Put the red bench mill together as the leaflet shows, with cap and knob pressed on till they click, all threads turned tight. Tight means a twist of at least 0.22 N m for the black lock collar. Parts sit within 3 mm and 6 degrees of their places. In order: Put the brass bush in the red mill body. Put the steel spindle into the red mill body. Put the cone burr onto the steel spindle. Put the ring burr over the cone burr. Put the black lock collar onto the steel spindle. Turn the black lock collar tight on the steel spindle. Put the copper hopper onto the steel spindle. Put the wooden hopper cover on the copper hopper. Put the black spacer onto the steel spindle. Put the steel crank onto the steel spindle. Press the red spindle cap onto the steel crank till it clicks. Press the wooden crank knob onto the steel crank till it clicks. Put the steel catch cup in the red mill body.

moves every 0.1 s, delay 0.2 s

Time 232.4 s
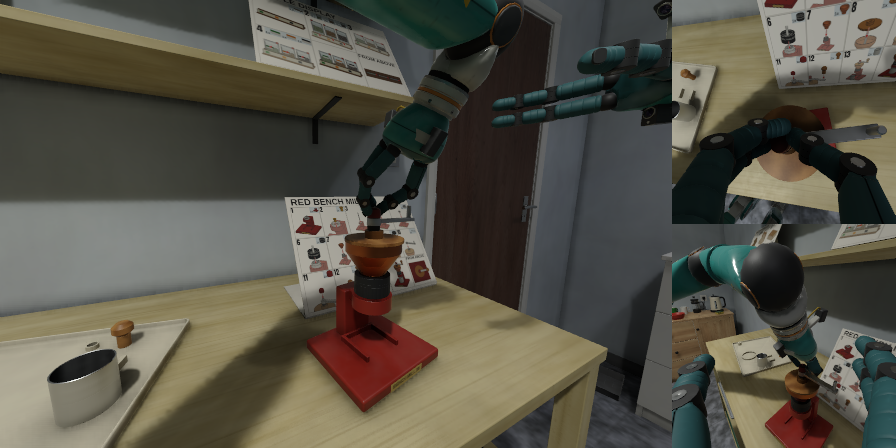C508 R557474316402507519518495598126t500425646i512574647m488574647e613517249 L516504340461584537588522543004t500510644i512498642m488482646e474450283

Lm500521492
hold
L500500500
hold
hold
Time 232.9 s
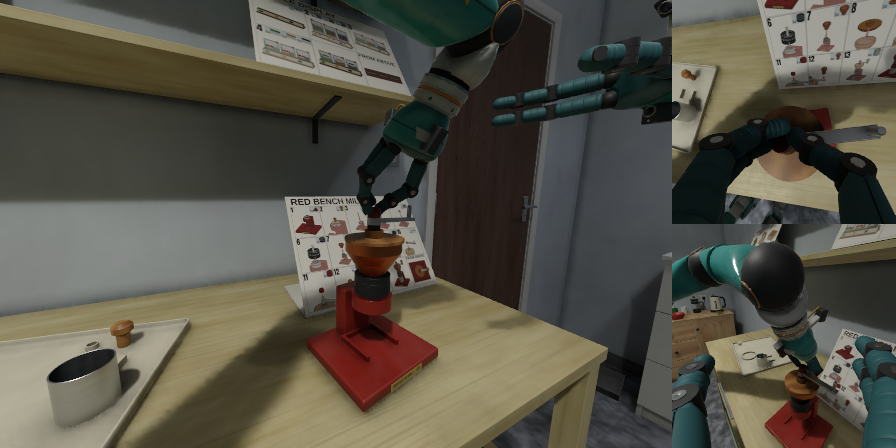C508 R557473316402507519518494598126t500425646i512574647m488574647e613516249 L516503339461584537588522543004t500511645i512498642m488482646e474449283

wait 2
Lt500494497m500511496
Lt500499500m500501500
Lt500501500i500499500m500499500
Lt500502500i500497500m500497500
Lt500503500i500495501m500497500
Lt500509500i500489502m500494500
Lt500509500i500487503m500494500
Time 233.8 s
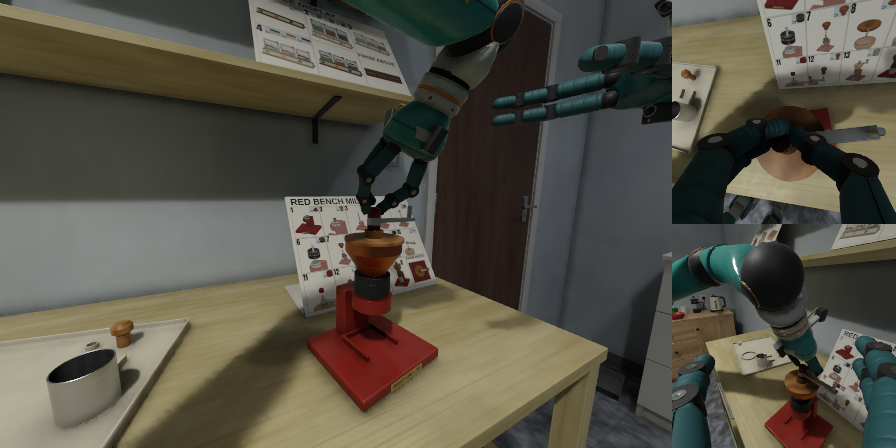C508 R557473316402507519518495598126t500425646i512574647m488574647e613516249 L516504339461584537588522543009t500514645i512495642m488479647e474449283

Li500488503m500497500
Li500491503m500502500
hold
L500498499i500497501m500503500
L501495498
